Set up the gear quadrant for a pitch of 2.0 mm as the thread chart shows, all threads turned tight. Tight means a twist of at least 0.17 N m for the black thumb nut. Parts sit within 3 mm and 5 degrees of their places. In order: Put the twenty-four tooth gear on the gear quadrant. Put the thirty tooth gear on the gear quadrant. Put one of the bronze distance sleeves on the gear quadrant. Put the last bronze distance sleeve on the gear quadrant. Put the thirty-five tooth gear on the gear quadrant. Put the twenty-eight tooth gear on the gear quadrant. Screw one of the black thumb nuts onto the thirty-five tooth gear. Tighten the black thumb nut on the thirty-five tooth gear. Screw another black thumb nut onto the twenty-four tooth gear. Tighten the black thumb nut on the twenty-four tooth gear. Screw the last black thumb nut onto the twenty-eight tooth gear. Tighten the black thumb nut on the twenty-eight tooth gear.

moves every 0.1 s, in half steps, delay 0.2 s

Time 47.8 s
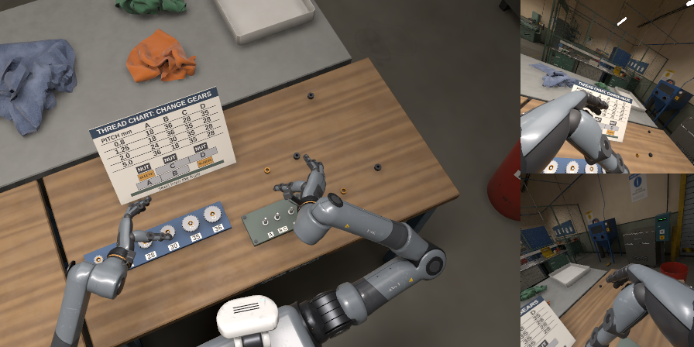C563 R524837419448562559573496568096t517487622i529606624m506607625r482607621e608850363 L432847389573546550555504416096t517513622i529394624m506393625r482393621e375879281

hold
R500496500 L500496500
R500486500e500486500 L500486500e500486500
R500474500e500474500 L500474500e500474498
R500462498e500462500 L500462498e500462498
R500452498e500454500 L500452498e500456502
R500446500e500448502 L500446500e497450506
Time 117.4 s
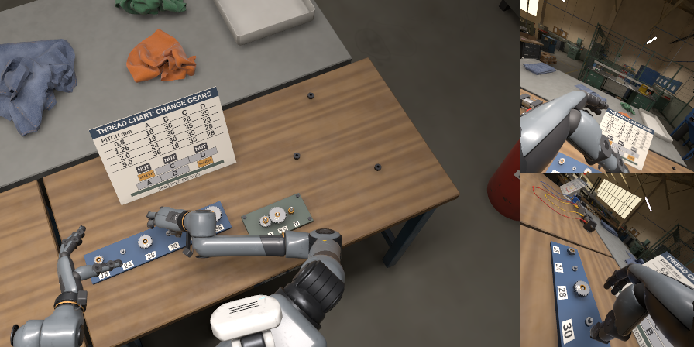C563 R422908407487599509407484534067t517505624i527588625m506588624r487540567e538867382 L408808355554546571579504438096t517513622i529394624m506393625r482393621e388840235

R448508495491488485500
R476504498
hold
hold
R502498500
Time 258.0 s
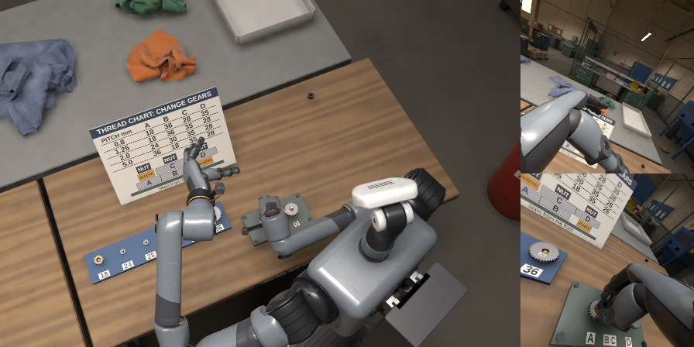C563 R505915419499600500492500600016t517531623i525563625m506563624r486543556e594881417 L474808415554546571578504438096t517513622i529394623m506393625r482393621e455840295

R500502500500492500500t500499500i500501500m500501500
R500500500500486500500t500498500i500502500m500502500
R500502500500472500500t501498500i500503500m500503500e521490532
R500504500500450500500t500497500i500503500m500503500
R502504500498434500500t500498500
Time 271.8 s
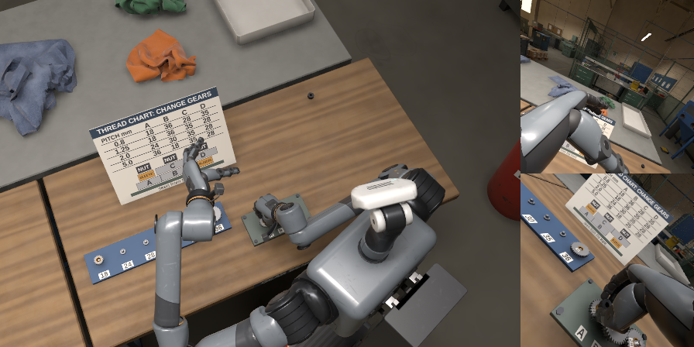C563 R505915419500600501438500578020t521529622i525563624m506568624r486542556e604875431 L474808415554545571578504438096t517513622i529394623m506393625r482393621e454840295

R502498499498428500500t496499501i500503501r500498510
R500498498498454501500t497503501i500500501m500498500r500498508e515458539 L499500498
R500500498498482501500t498507500i500497500m500496499r500500503
Rt500506499i500497499m500497499r500500497
Rt500501500i500499500m500499500r500500497
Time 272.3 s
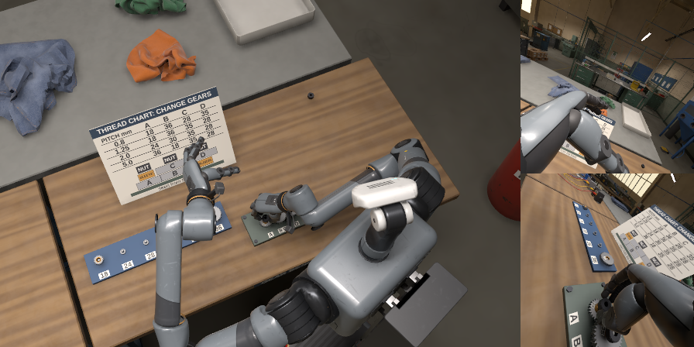C563 R505916420500600500406500535021t518528623i525565624m506567624r487540564e612862445 L474808415554546571578504438096t517513622i529394623m506393625r482393621e455840295

Rt500502500i500498500r500500498
Rt500506499i500496500m500498500r500501499
R499500498t501510498i500494499m500496499r500501498
Rr500501498
R498500500500502500500t502513497i499493498m500495499r500501498
Rt502515496i499492498m500494498r500501498 L500500500
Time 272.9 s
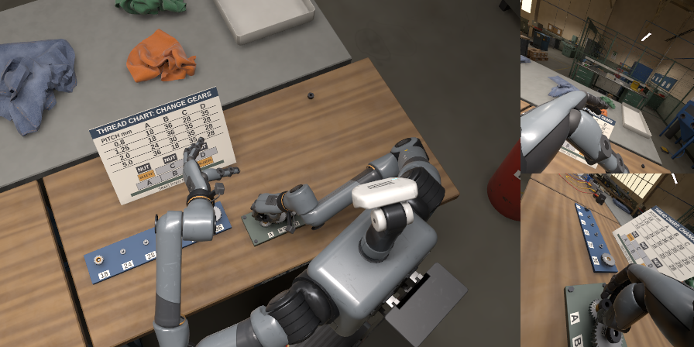C563 R505916419500600500406500534017t517530623i525563624m506564624r487542559e612861446 L474808415554546571578504438096t517513622i529394624m506393625r482393621e455840295

Rt503518494i499491497m500492497
R500500500500502500500t503521493i499490497m500492497
R500500500500504500500t503524491i499489496m500491496
R498500500502508500500t503522492i499490496
R498500500502514500500t503517494i499492497m500493497
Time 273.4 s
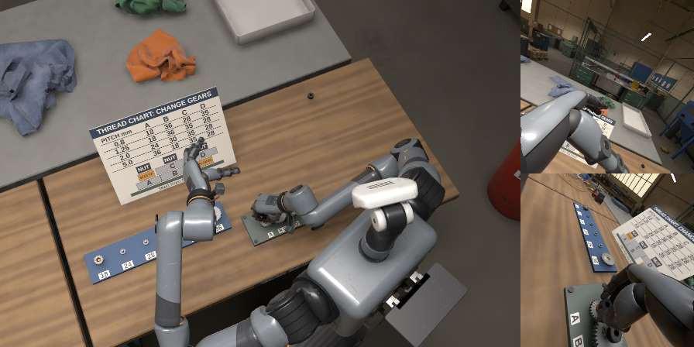C563 R505916419500600500407500537015t517531623i525562624m506563624r486543557e612862445 L474808415554546571578504438096t517513622i529394623m506393625r482393621e455840295

R500498502500524500500t504520493i499491497m500492497
R500498502500532500500t503518494i499492498m500492497
R500500502500536500500t503519494
R501500504500538500500t504521493i499491497m500490496
R501500504502540500500t505524491i499490496m500489495e478526472
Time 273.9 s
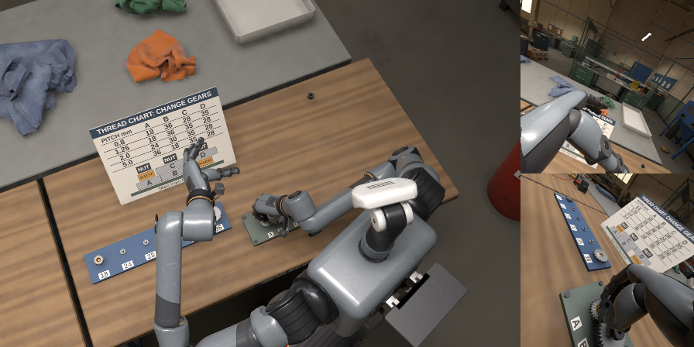C563 R505916419500600500418500557015t516531623i525561624m506564624r486543557e610868439 L474808415554545571578504438096t517513622i529394623m506393625r482393621e455840295

R501500504502540499500t506525490i499489496m500488495
R503498505500540498500
R503498505500540500500t508525490
R503500503502540500500
R503498503502540499500
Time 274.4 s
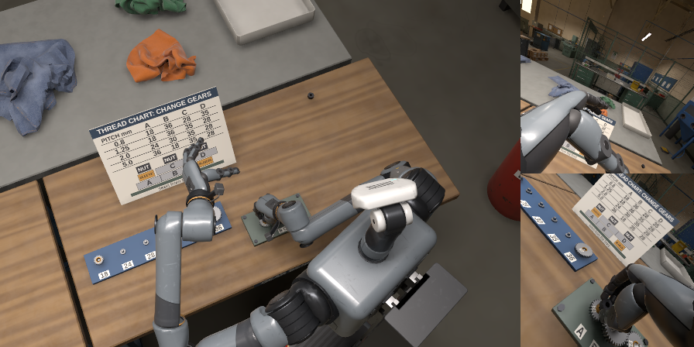C563 R505916419500600499443500582015t513531623i525561624m506564624r486543557e605875431 L474808415554545571578504438096t517513622i529394623m506393625r482393621e455840295

R503498503500536498500e472516472
R503500503500530498500t510525490
R505500503500518498500
R507500504500508500500
hold
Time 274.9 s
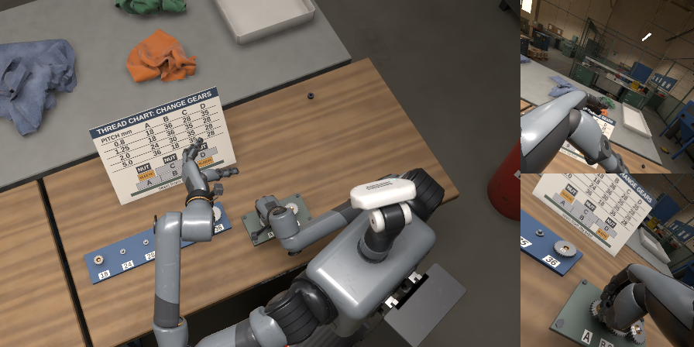C563 R504915419500600500468500595014t517532622i525560624m506564624r486543557e599879424 L474808415554545571578504438096t517513622i529394623m506393625r482393621e455840295

hold
Rt501517494i499493497m500490496
Rt498504499i500498500m500497499
Rt497498500i500501500m500501500
Rt497497500i500502500m500501500
R507500504t497497500i500502500m500502500
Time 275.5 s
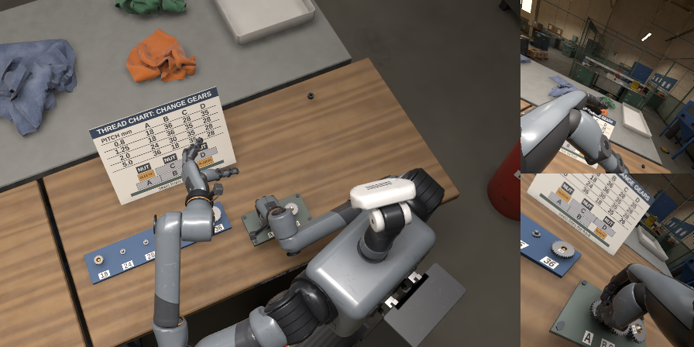C563 R504915419499600500469500595013t522533622i525560624m506565624r486543557e599879424 L474808415554545571578504438096t517513622i529394623m506393625r482393621e455840295

Rt498498500i500502500m500503500
Rt498495500i501506500m500506500r500499501
Rt497489500i501513500m500509500r500499505
Rt496488500m500506500r500497506
Rt498493501i501506500r500498506
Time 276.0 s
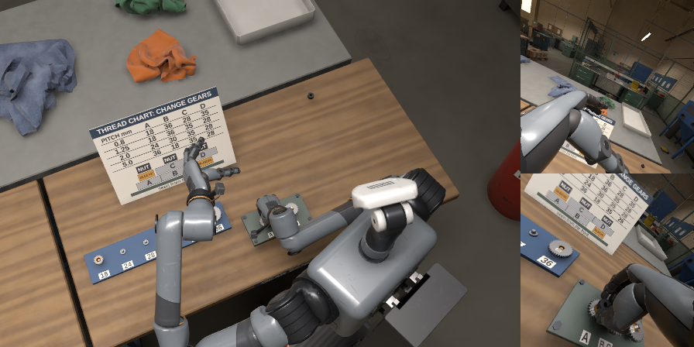C563 R505915420500600500470500595025t520526623i525567624m506570624r487542557e599879424 L474808415554546571578504438096t517513622i529394623m506393625r482393621e455840295

Rt499498501m500501500r500499505
Rr500500504
Rt500501500
hold
R500496500
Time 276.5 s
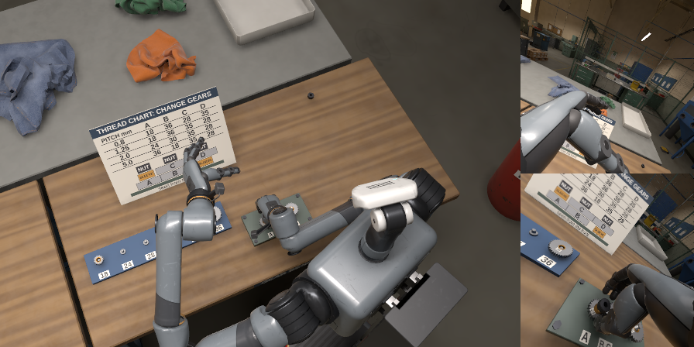C563 R505915420500600500469500595041t517518624i526575624m506575624r487540566e599879424 L474808415554546571578504438096t517513622i529394623m506393625r482393621e455840295

R500480500
R503462505
R516452527504500509500
R532454553508500518500e558480533
R542464572512500526500e585468540
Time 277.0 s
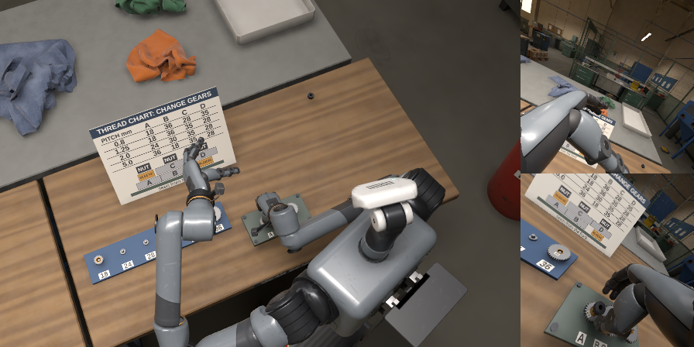C563 R505910421499600500469500595041t517518623i526575624m506575624r487540566e599879424 L474808415554545571578504438096t517513622i529394623m506393625r482393621e455840295

R545474582517500531500e598460535
R546482580523500531500e601456525
R544486579526502529500e592452519
R542490581527502525500e580448518
R542492589528502519500e568446517
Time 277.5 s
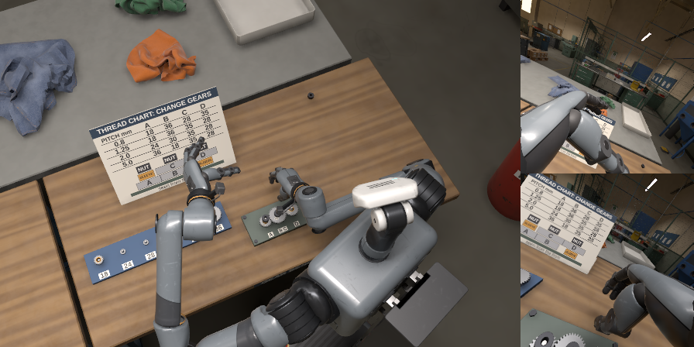C563 R517901443472594518473474593041t517518623i526575624m506575624r487540566e625867434 L474808415554546571578504438096t517513622i529394624m506393625r482393621e455840295

R542492595522504510500e551446519
R543494599516504500500e537448524
R540496603514504493500e529450524
R538498602512504493500e523452522
R536498602510504492500
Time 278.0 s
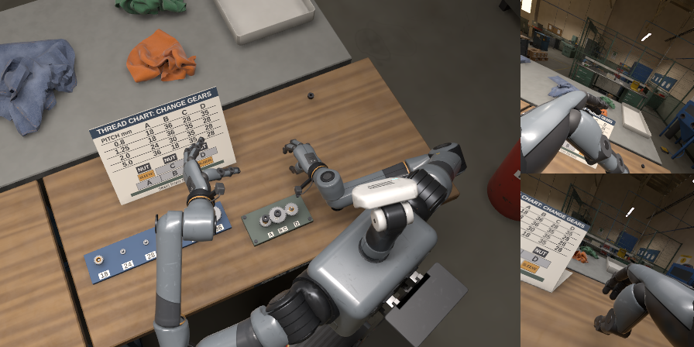C563 R528899470466587536477455586041t517518623i526575624m506575624r487540566e638853440 L474808415554546571578504438096t517513622i529394623m506393625r482393621e455840295

R536500602510504492500
R538502602508504494500
R538506602508502494500e504468516
R536508604504502491500e497470520
R534508603499504489500e493474521
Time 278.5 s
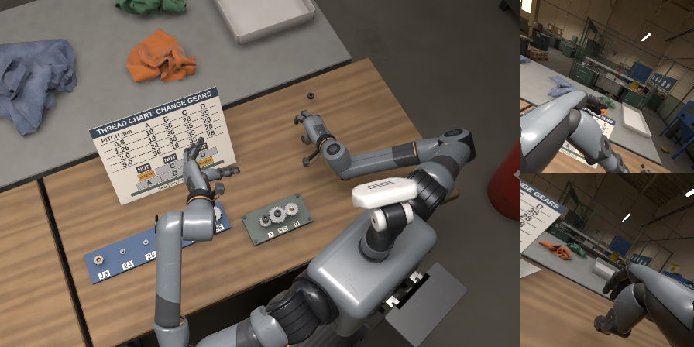C563 R538900498473586544476450583041t517518623i526575624m506575624r487540566e642843444 L474808415554546571578504438096t517513622i529394623m506393625r482393621e455840295

R530512600485502484500e485472525
R527512598474502481500e478466531
R523512590468502482500e468462537
R522512584466502481500e462468536
R520514583465500483500e451474537
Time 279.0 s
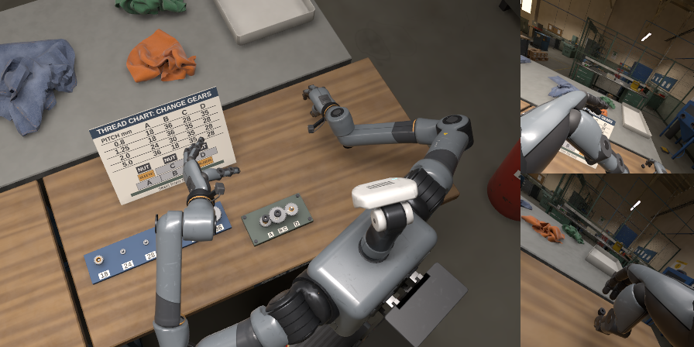C563 R546903525487595530472468590041t517518623i526575624m506575624r487540567e637835452 L474808415554546571578504438096t517513622i529394623m506393625r482393621e455840295

R519518581467500485500
R517520579472502489500
R514520567478502490500
R507512539487500495500
hold
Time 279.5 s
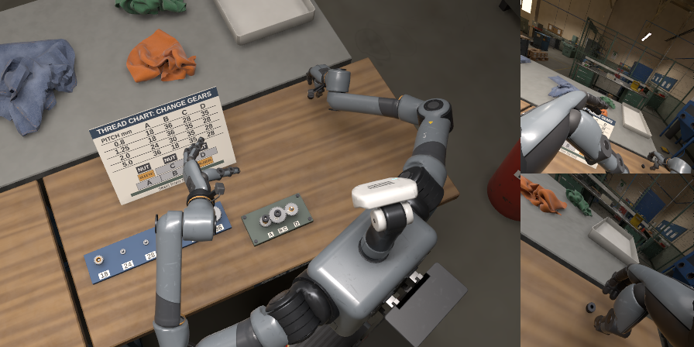C563 R551909545499600502470498595041t517518623i526575624m506575624r487540567e621831460 L474808415554546571578504438096t517513622i529394624m506393625r482393621e455840295

R502500499
hold
R500504500
R493522502
R488544505
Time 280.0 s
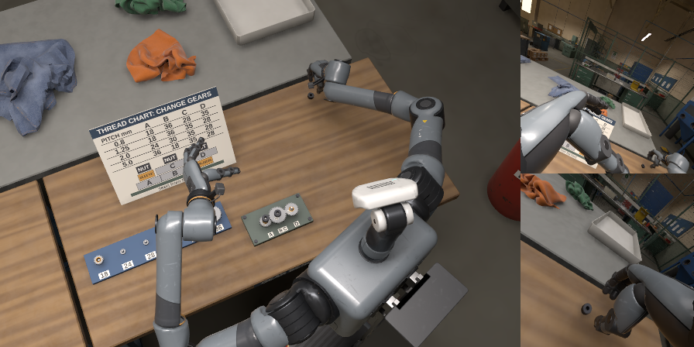C563 R552909546500600500470500595041t517518623i526575624m506575624r487540567e619832461 L474808415554546571578504438096t517513622i529394623m506393625r482393621e455840295

R488558507
R488562505
R493556502
R498546500
R502532500
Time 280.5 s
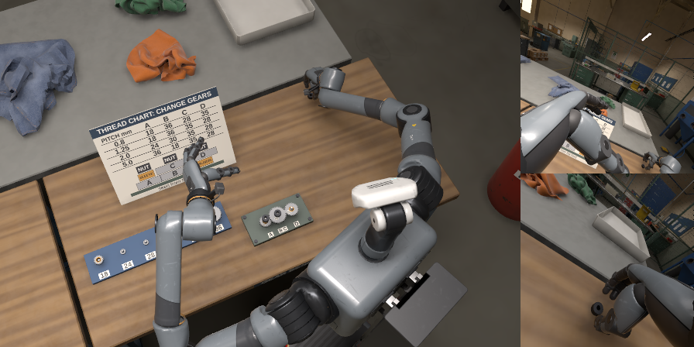C563 R549924548500600500470500595041t517518623i526575624m506575624r487540567e610841460 L474808415554546571578504438096t517513622i529394623m506393625r482393621e455840295

R502522500
hold
hold
hold
R500500500t500503500i500498500m500498500
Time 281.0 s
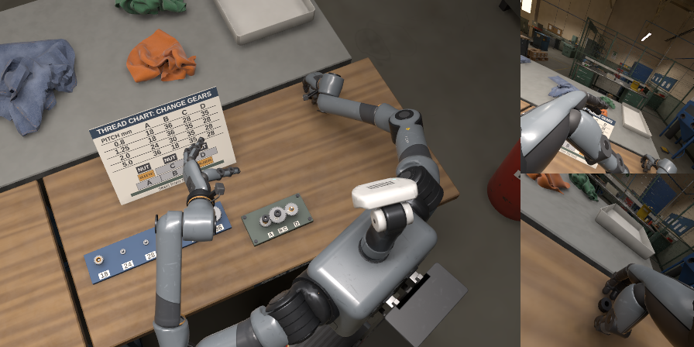C563 R549928548500600500470500595041t517518623i526575624m506575624r487540567e607844459 L474808415554546571578504438096t517513622i529394623m506393625r482393621e455840295

R500496500t500505500i500496500m500495500
hold
Rt500504500i500496500m500495500
Rt500504500i500496500m500496500
Ri500496500m500496500
Rt500504500i500496500m500496500
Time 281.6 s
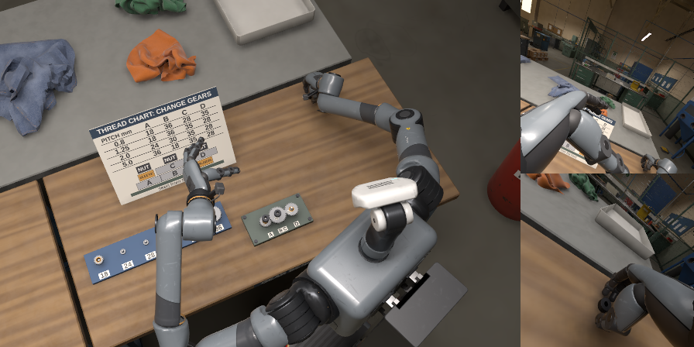C563 R549928548500600500470500595030t517523623i526571624m506569624r487540567e608843459 L474808415554546571578504438096t517513622i529394624m506393625r482393621e455840295

Rt500504500i500496500m500496500
Rt500504500i500496500m500496500
Rt500504500i500496500m500495500
Rt500499500i500496500m500495500
Rt500501500i500501500m500501500
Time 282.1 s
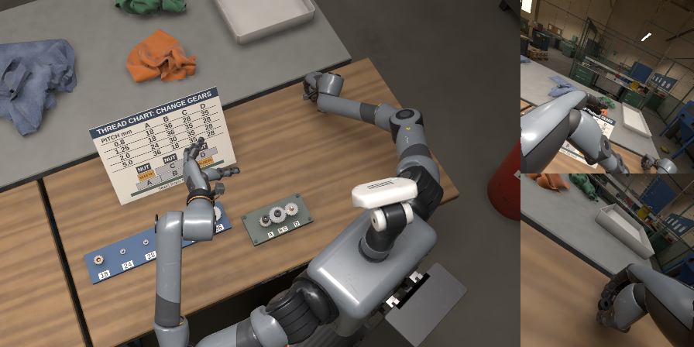C563 R549928548500600500470500595020t517528624i525565624m506564624r487540567e608843459 L474808415554546571578504438096t517513622i529394623m506393625r482393621e455840295

Rt501506498i500499499m500499499
Rt501512497i500497499m500498498r500500497
Rt501514496i499494498m500494497
Rt501512497i499493498m500494498r500500497
Rt501511497r500500497
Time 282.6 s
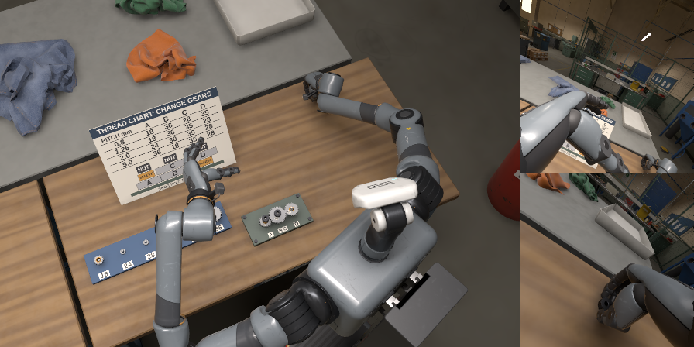C563 R549928548500600500470500595017t517530623i525565624m506562624r487540566e608843459 L474808415554546571578504438096t517513622i529394623m506393625r482393621e455840295

Rr500500497
R500496498r500500497
R500488498r500500497
R500478500
R497464497502498500500r500501498e521476507
